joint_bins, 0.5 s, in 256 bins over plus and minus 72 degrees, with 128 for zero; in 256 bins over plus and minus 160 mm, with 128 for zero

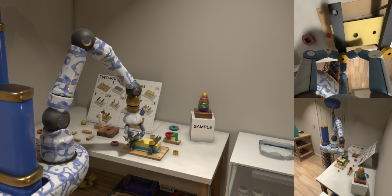R joints 22 17 -16 125 8 39 85, 351 -210 67, 0 1 -100, -61 -79 -1, 22, tips 0 -19 131, 16 9 132, -16 10 131. Torso joints 534. Base. Camera -926 -797 708, 89 36 -29, 39 -92 4

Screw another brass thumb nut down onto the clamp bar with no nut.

110 130 108 128 137 128 228 12 128 128 128 128 129 128 127 127 129 128 128 128 128
